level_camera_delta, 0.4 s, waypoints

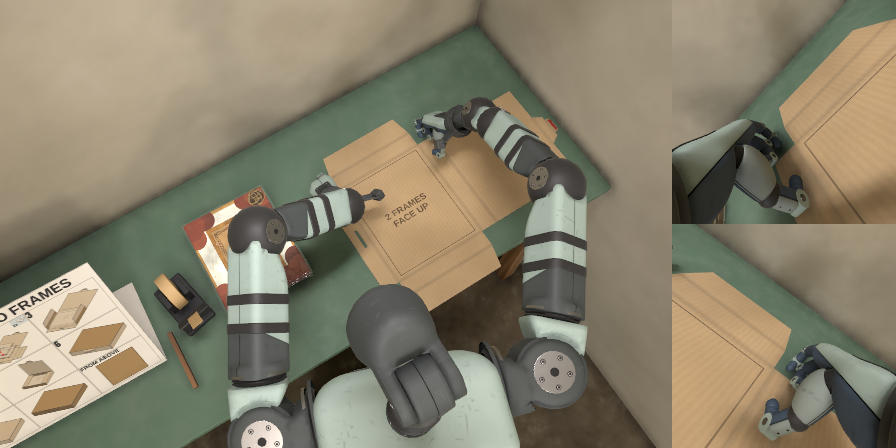R 123 1317 678, -18 94 -29, -50 17 85, 28, tips 13 11 91, 13 67 91, 5 37 63, -8 34 56. L -89 1319 553, 10 99 4, 53 -2 -85, 28, tips 13 -11 91, 13 -68 91, 5 -37 63, -8 -34 56. Base. Camera 2099, -6 93 35, 100 6 0

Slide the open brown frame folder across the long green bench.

R492502469499500500500t500500500i500500501m500500499r500500500 L512506484500501500499t500500500i500500500m500500500r500500500 B500500500
